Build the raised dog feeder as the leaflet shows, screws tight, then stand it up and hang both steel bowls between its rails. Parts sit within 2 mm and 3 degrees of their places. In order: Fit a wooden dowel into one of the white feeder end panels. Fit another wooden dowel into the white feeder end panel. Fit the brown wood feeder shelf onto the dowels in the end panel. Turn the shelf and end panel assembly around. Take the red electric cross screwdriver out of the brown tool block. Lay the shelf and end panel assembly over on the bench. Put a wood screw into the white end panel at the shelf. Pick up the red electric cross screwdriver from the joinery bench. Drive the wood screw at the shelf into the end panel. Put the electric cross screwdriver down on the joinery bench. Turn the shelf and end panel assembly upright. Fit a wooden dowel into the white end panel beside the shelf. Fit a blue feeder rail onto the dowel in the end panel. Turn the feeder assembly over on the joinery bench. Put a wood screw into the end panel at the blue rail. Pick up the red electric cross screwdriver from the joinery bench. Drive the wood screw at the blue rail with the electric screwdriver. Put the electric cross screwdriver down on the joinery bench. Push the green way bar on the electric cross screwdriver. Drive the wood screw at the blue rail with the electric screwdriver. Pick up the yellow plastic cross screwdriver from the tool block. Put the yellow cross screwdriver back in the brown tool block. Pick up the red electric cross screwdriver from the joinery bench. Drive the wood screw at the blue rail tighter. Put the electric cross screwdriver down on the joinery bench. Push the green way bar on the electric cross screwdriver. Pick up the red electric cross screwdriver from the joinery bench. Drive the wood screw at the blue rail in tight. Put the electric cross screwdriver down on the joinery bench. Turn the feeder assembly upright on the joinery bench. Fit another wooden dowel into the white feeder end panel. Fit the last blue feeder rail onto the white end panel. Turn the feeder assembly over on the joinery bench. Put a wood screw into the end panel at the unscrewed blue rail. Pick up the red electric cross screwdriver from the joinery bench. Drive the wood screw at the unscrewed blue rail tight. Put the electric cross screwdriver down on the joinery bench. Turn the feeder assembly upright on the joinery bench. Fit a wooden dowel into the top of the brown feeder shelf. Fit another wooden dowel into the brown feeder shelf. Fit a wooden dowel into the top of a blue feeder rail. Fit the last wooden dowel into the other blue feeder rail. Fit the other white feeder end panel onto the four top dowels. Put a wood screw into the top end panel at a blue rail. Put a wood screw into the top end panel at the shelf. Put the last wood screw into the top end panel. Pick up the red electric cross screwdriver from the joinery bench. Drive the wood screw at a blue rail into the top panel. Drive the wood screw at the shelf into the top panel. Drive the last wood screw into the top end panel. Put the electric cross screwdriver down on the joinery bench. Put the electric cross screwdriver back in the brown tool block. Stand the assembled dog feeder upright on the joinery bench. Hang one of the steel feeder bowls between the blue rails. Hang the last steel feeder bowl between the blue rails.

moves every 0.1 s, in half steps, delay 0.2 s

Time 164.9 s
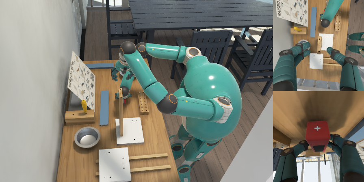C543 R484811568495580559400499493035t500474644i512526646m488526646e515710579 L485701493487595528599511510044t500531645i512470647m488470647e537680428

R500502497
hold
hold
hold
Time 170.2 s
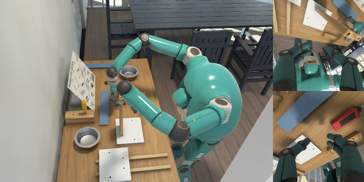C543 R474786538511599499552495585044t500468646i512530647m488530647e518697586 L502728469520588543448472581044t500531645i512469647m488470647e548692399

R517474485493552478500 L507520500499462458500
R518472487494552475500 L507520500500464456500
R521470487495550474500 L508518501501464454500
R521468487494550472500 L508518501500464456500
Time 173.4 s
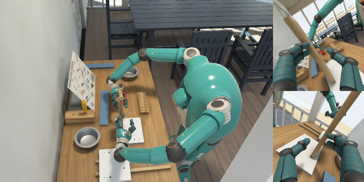C543 R484781517535510407418455464044t500468646i512530647m488530647e519730592 L492760471508498600586550494044t500531645i512469647m488470647e548722394

R495520494501524457500 L483514500498484454500
R496516495500520466500 L486512501498488464500
R498512497501514477500 L490508503499490476500
R498508497501508487500 L494504502499494486500
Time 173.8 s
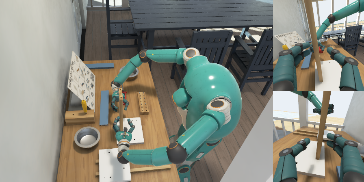C543 R482785515519502402403487481044t500468646i512530647m488530647e521734595 L488764471493498600599514507044t500531645i512469647m488470647e549721393

R499504498500504493500 L497502500500498493500
L499500498500498497500
hold
L500500500500500500500
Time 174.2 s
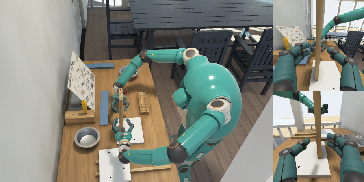C543 R481787514512500401401500488044t500468646i512530647m488530647e522735597 L486765471489500599599501511044t500531645i512469647m488470647e549721393

hold
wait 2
R500500493 L499502506
R501502484 L499504516
R503502470e494496485 L496506532499502498500
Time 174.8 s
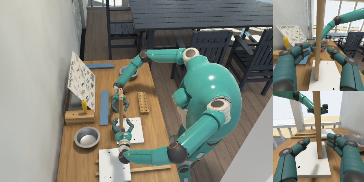C543 R481787514512500401401500488044t500468646i512530647m488530647e522735597 L486765471488500599599500512044t500531645i512469647m488470647e549721393

R505504456501502502500e492498479 L494506546
R505502446 L494504556497502500500
R505500442 L494502559
R505500446 L495502554500500500500
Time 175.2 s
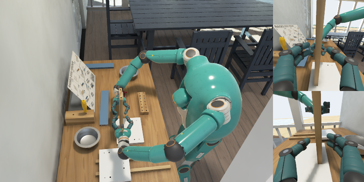C543 R482788507511500401401499489044t500468646i512530647m488530647e521735594 L485766479489501599599500511044t500531645i512469647m488470647e547722396

R505500456 L498502544
R503500473 L499500528
R501500484 L499500516
R500500493
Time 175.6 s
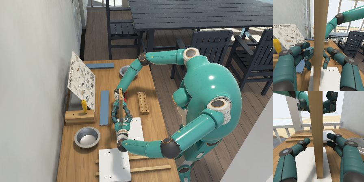C543 R483788496511500401401499489044t500468646i512530647m488530647e520737589 L484767490490501599599500510044t500531645i512469647m488470647e543723401

hold
L500500500
hold
Rt500504500i500495500m500495500 Lt500497500i500504500m500504500
Rt500505500 Lt500496500i500505500m500505500
Rt500505500i500494500m500494500 Lt500496500i500505500
